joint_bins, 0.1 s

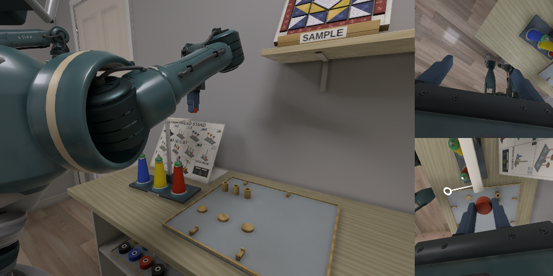R joints 119 30 -108 66 -66 98 -38, 553 -216 1158, 0 1 -100, 95 -31 0, 29. L joints 136 41 -118 72 -60 104 -154, 494 308 1231, 0 0 -100, 0 -100 0, 110. Torso joints 412. Base. Camera -224 -430 1217, 96 20 -22, 20 -98 -1

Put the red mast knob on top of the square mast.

127 115 128 116 131 128 130 0 128 128 128 129 128 128 128 255 129 128 128 128
